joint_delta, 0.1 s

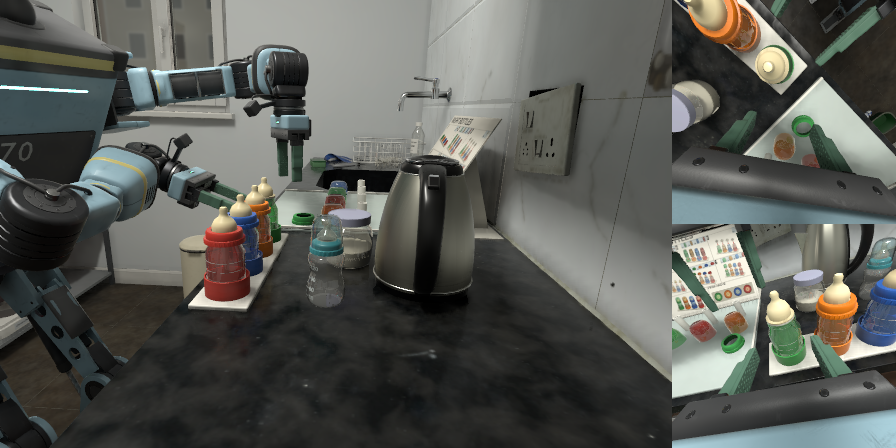R joints 82 -6 -92 106 -13 -102 83, 442 149 83, 92 19 -35, 20 -98 0, 72. L joints 127 44 -96 98 -83 89 96, 527 227 139, 2 -1 -100, -67 74 -2, 75. Torso joints 414. Base. Camera 856 -582 276, -25 93 -27, 96 27 3

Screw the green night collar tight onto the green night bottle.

R500499500499500502500500 L477555490500473486449500 B500500500
